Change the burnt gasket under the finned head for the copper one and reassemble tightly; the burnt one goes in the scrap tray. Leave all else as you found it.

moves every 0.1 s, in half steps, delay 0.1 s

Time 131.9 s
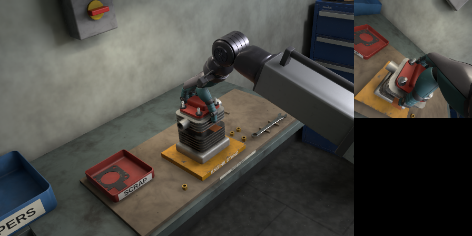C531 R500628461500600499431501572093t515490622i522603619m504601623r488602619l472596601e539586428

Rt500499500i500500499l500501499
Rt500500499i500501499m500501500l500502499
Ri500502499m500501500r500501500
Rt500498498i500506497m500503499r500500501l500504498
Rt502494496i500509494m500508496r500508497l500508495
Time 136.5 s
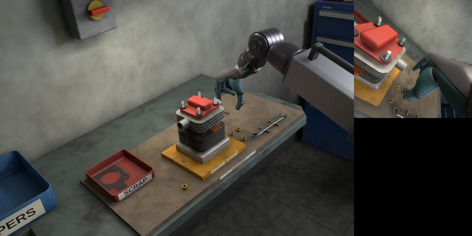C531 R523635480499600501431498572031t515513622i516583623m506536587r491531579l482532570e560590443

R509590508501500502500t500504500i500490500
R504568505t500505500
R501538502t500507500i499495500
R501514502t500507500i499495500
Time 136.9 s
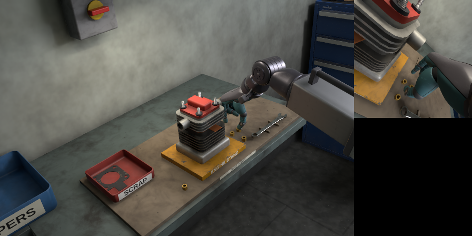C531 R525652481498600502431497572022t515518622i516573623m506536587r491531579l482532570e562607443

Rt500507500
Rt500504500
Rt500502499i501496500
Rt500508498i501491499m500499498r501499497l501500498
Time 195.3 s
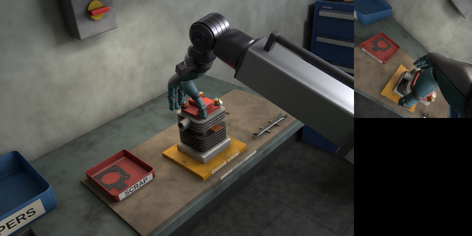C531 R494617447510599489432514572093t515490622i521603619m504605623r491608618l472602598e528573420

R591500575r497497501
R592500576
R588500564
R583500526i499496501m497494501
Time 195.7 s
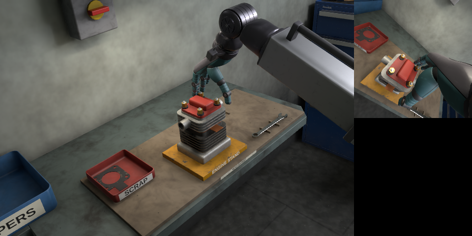C531 R511617463509599489431514571093t515490622i524607618m505609622r487607619l472602598e543573433

R581500483i495491503
R565500444i498494502m500499500
R547502433i499500500m500501500
R526500456i500502500
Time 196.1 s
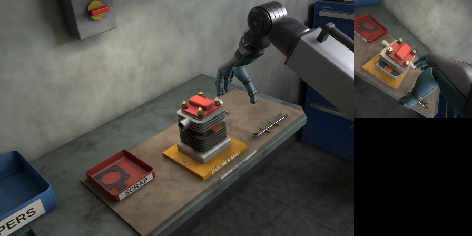C531 R525617459509599490432514572093t515490622i521602619m504604623r487606619l472602598e557574430

R508500485
R500500500
hold
R496500498
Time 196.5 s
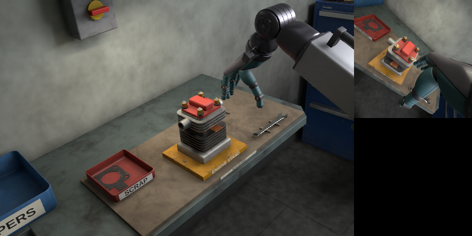C531 R529617454509599490432514572093t515490622i521604619m504605623r487606619l472602598e560574425

R469500471
R442500442
R422500428500500500500
R415500426m503501500r501500500
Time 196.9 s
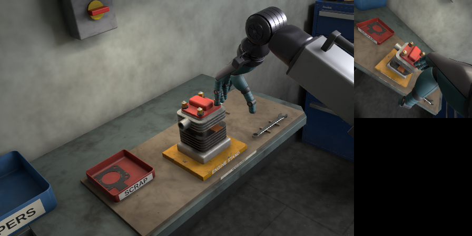C531 R521617446510599490433514573093t515490622i521603619m499603623r486605619l472602598e555574419

R414500429m503501500
R418500439
R419500480m503505499
R417502524m501501500r503505498
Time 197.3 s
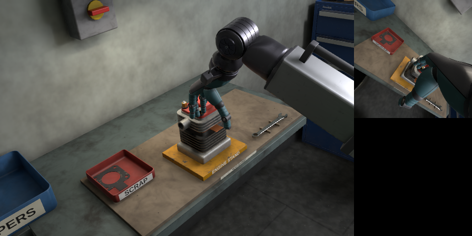C531 R503617431510599490433514573093t515490622i521603619m504604623r486602620l471601598e540574407

R437500562r501502499
R462500578
R511500580
R560500575
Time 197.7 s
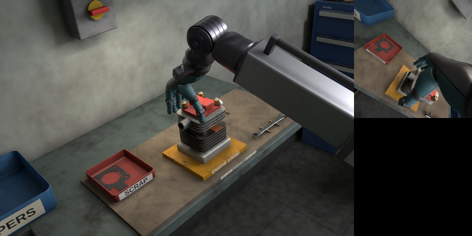C531 R491617444510599489432515572093t515490622i521604619m504605623r488606619l472602598e527573416

R585500574r499499501
R591498575
R594500575m497496500
R590500565i498495501m498497500
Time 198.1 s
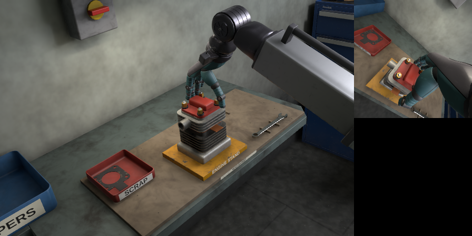C531 R507617459509599490431514571093t515490622i522607618m505607623r489610618l472602598e539573430

R587500528i498494502m497494501
R582500482i495489504m499497501
R568502438i499497501
R550502417i500501500m500501500
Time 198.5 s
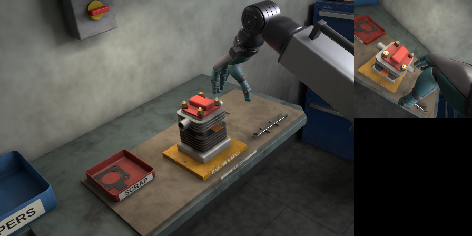C531 R524617461509599490432514572093t515490622i520602619m504604623r487606620l472602598e555574434

R499500419
R447498427i501501500
R418500433
R412500436
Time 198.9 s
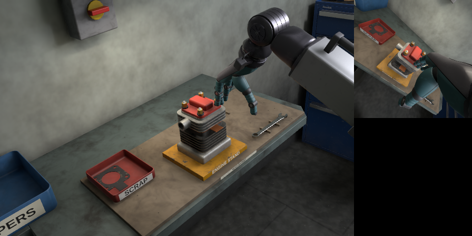C531 R521617444510599490432514572093t515490622i521603619m504605623r487605620l472602598e556575418

R414500434
R418500442
R421500482
R420502527r503505498
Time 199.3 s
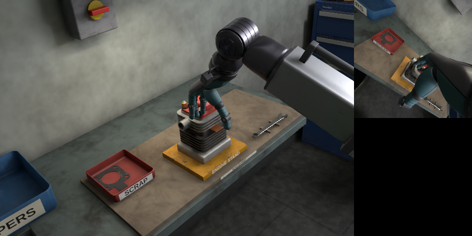C531 R503617431510599490433514573093t515490622i521603619m504605623r486603621l472602598e540574407

R433500569r501502499
R451500590
R505498588
R560498578
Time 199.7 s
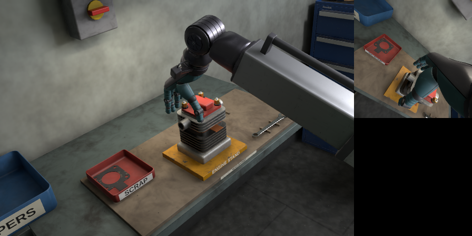C531 R490617445510599489432515572093t515490622i521603619m504605623r487606619l472602598e526573417

R590500567
R595500561
R593500565
R589500563i499497501
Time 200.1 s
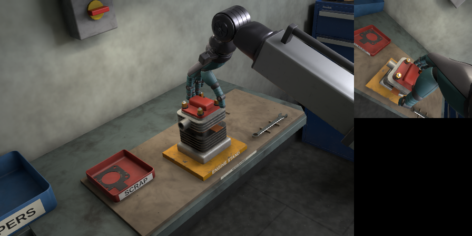C531 R507617459509599490432514572093t515490622i522607618m504607622r490610617l472602598e539573430

R587500528i498495502m497495501r498497501
R581500480i495491504
R565500441r500499500
R547500420i501500500
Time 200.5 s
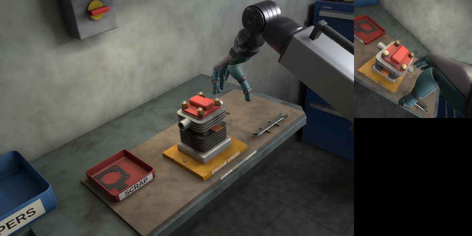C531 R523617463509599490432514572093t515490622i521603619m504605623r487606619l472602598e555574434

R499500419i500501499
R447500424
R422500428
R420500429i500501500
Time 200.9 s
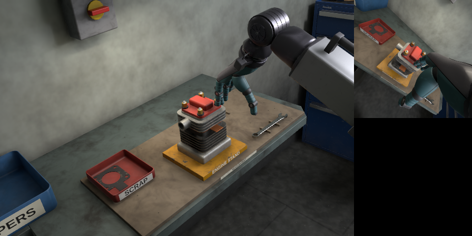C531 R521617444510599490432514572093t515490622i521603619m504605623r487605619l472602598e556575418

R421500431
R421500439
R417500484
R416500538
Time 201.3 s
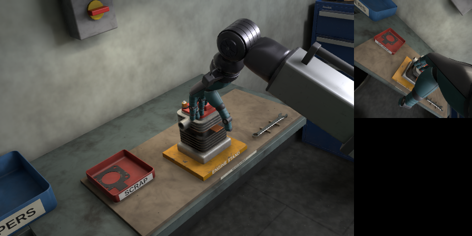C531 R506617431510599490433514572093t515490622i521604619m504605623r487605619l472602598e541574405

R428500576
R449500591
R504498590
R558498579
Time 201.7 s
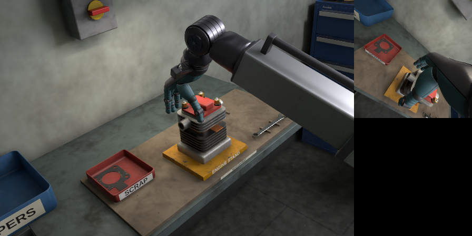C531 R490617445510599489432515572093t515490622i521604619m504605623r488605619l472602598e526573417

R590500570
R595500563
R593500565
R589500563
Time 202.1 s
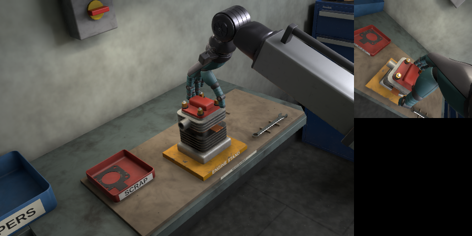C531 R507617459509599490432514572093t515490622i522607618m504607622r490609617l472602598e539573430

R587500528i499496501
R581500480i496492503m499497501
R565500438
R552500426i500500501
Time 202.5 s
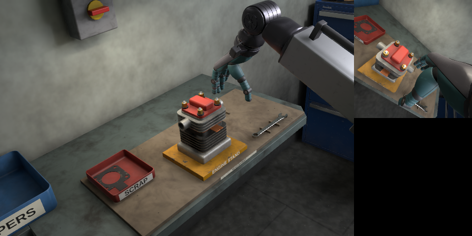C531 R525617461509599490432514572093t515490622i521603619m504605623r488605619l472602598e555574434

R531500450
R511500482m500501500
hold
hold
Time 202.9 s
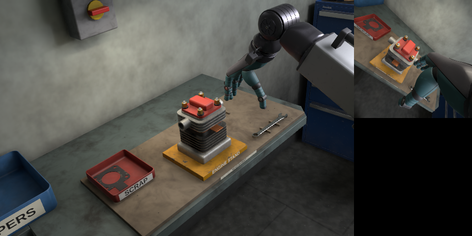C531 R530617452509599490432514572093t515490622i521603619m504605623r488605619l472602598e562575423

hold
R467500471
R435500440
R422500428
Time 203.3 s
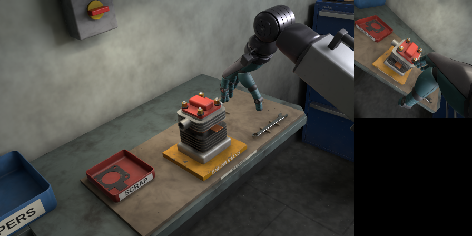C531 R525617448510599490432514572093t515490622i521603619m504605623r488605619l472602598e559574421

R422500428
R422500428
R421500439
R419500486
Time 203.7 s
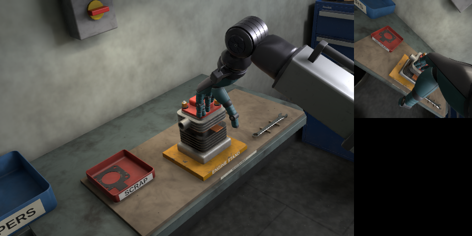C531 R508617432510599490432514572093t515490622i521603619m504605623r488605619l472602598e545574408

R418500539
R428500578
R449500591
R502498588
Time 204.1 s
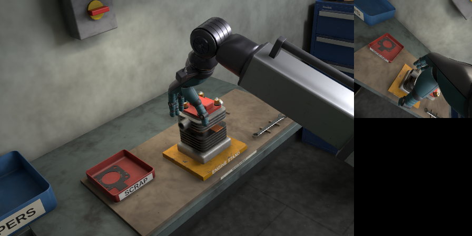C531 R493617438510599490433515572093t515490622i521603619m504605623r488605619l472602598e528573413

R558498579
R590500570
R596500562
R593500565
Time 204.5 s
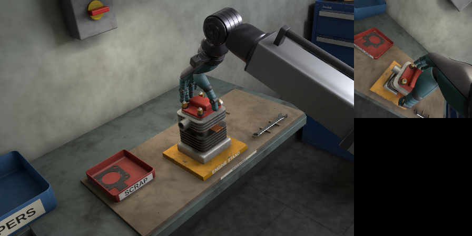C531 R503617456510599489432514572093t515490622i521605618m504606623r488605619l472602598e535573427

R589500560m500498500
R586500526i499495502
R579502482i496492503
R565502441i499497501
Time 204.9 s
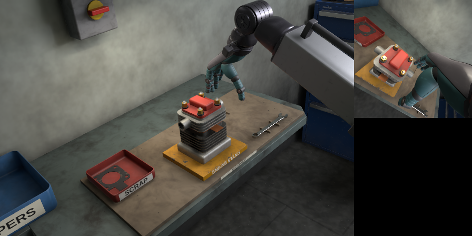C531 R521617464509599490432514572093t515490622i521604619m504605623r488605619l472602598e551573436

R554500424
R532500448i500501499
R511500482
Ri500501500
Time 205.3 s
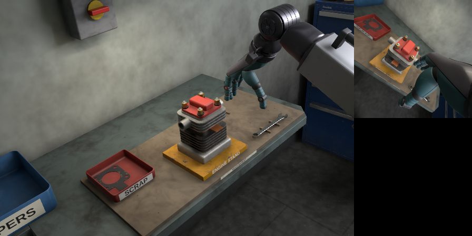C531 R530617452509599490432513572093t515490622i521602619m504605623r488605619l472602598e562575423

hold
hold
hold
hold
Ri499500500m500486501r500493502l500499501
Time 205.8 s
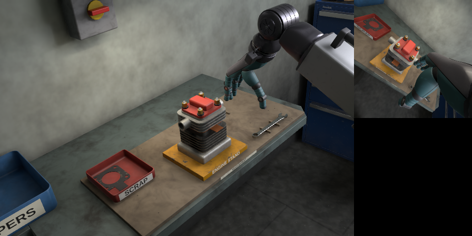C531 R530617452510599490432514572093t515490622i521603619m504605623r488605619l472602598e562575423

Ri497500500m500461494r500471502l501484506
Ri495500499m501441475r501441486l504455503
Rm502449466r503437465l508439485
Rm502472476r504457459l508451470
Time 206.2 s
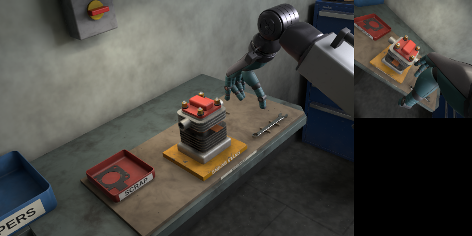C531 R530617452510599490432514572080t515490622i518603619m504567617r487575621l473584605e562575423

Rr503485475l506474473
Rm501496493r501497491l503491482
Rr500499497l502498496
R491494508501496502500t500504500i500497501r500498495l502499495
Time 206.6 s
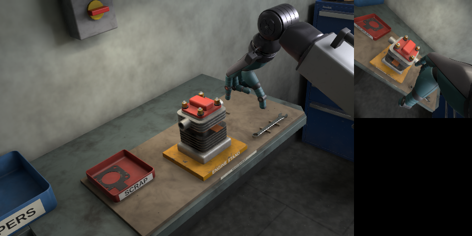C531 R530617452510599490432514572066t515490622i516603619m506539592r491533583l480534576e562575423

R473486521503488503500t500508500i500494502
R455480536502478506500t500511500i500491502
R438480551504470507500t500511500i499490502
R428482557506466510500t500511500i499491502r500500499
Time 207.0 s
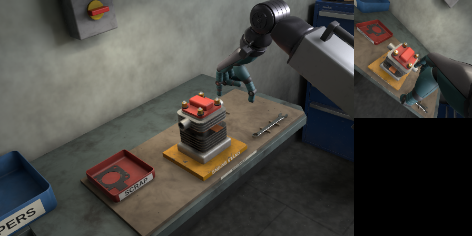C531 R523614457508599492424511564052t515499622i516596621m507537587r491531579l482533571e558572428

R424488558506466510500t500511500i500496501
R431500555506466510500t500510500i500496501
R443518547506468510500t500507500i500494501
R462522533504478507500t500505500i500491501
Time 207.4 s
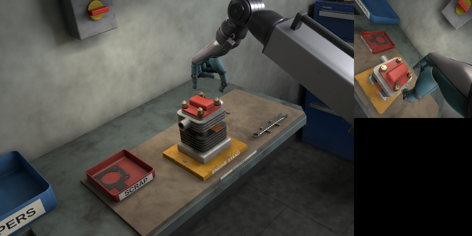C531 R507613469503600498410503543036t515512622i515589622m507537587r491531579l482533571e548571443

R485514516503490503500t500504500i500489501
R498504504t500504500i500488500
Rt500504500i500491500
Rt500505500i500494500
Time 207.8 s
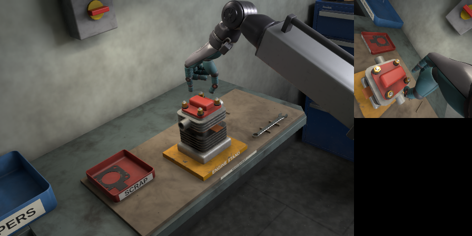C531 R503615472501600500407501536024t515517622i515576623m507537587r491531579l482533571e545574448

Rt500506500i500494500
Rt500506500i500494500
Rt500503500
Rt500504500
